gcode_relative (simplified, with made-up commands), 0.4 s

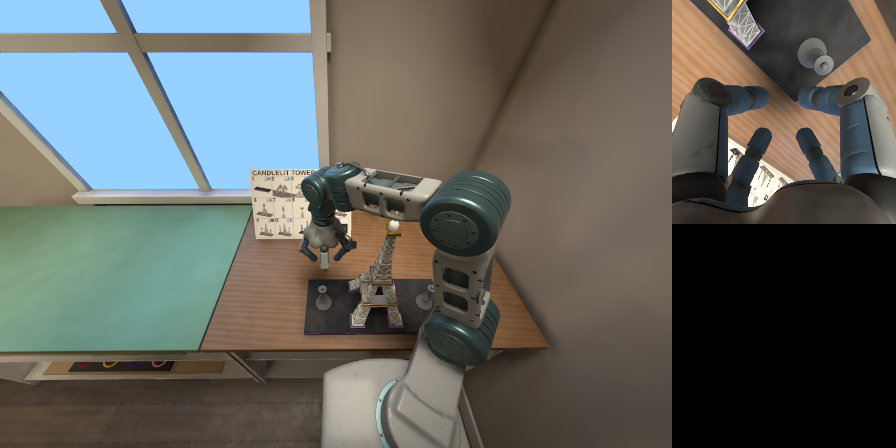R 433 197 197, 0 0 -100, -3 100 0, 48, tips 0 -34 158, 33 0 157, 0 33 157, -33 0 158. Base. Head 0 45. Camera 22 164 754, 71 0 -71, 0 -100 0

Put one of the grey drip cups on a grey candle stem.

G91 G1 X70.8 Y-58.5 Z2.8 A-0.1 B-0.5 C-21.3 S47.9
